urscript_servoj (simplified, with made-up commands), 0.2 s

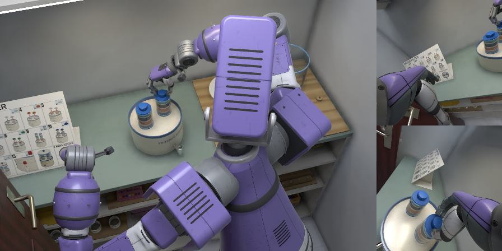R joints 126 46 -124 99 86 -34 24, 546 -148 237, 0 -1 -100, 83 56 -1, 35, tips 15 22 124, 24 73 125, 7 73 125, -10 40 66. L joints 41 55 -8 131 52 -96 33, 426 266 280, 0 1 -100, -100 10 0, 96, tips 15 13 123, 21 -106 124, 4 -106 125, -13 -107 122. Torso joints 497. Base. Camera -299 445 1307, 48 -40 -78, -67 -74 -3
right: servoj([2.2041, 0.7948, -2.1622, 1.7356, 1.4969, -0.5921, 0.4106])
right: rq_move(161)
right: set_thumb([0.015, 0.022, 0.124])
right: set_index([0.024, 0.073, 0.125])
right: set_middle([0.007, 0.073, 0.125])
right: set_ring([-0.010, 0.040, 0.066])
left: servoj([0.7232, 0.9539, -0.1391, 2.2903, 0.9132, -1.6706, 0.5686])
left: rq_move(0)
left: set_thumb([0.015, 0.013, 0.123])
left: set_index([0.021, -0.106, 0.124])
left: set_middle([0.004, -0.106, 0.125])
left: set_ring([-0.013, -0.107, 0.122])
set_torso([0.497])
set_base([0.000, 0.000, 0.0000])

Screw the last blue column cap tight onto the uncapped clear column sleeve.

right: servoj([2.0192, 0.8332, -1.9123, 1.5977, 1.8132, -0.7161, -0.2272])
right: rq_move(169)
right: set_thumb([0.015, 0.023, 0.124])
right: set_index([0.024, 0.071, 0.125])
right: set_middle([0.007, 0.072, 0.125])
set_base([0.000, 0.000, 0.0003])
